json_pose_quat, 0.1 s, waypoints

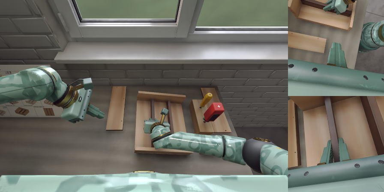R 402 -47 61, 67 10 -74, -1 -99 -14, 14. L 330 161 265, 0 -50 -87, -100 0 0, 0. Base. Head 0 55. Camera 109 0 704, 57 0 -82, 0 -100 0
{"right": {"position": [0.402, -0.047, 0.061], "rotation": [0.064, -0.931, 0.031, -0.357], "gripper": 0.014}, "left": {"position": [0.330, 0.161, 0.265], "rotation": [0.183, 0.683, -0.684, 0.182], "gripper": 0.000}, "base": [0.000, 0.000, 0.000], "head": [0.000, 0.960]}

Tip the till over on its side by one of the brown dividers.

{"right": {"position": [0.401, -0.047, 0.122], "rotation": [0.207, -0.907, 0.095, -0.353], "gripper": 0.000}, "left": {"rotation": [0.179, 0.685, -0.683, 0.178]}, "base": [-0.001, 0.000, 0.000], "head": [-0.016, 0.966]}
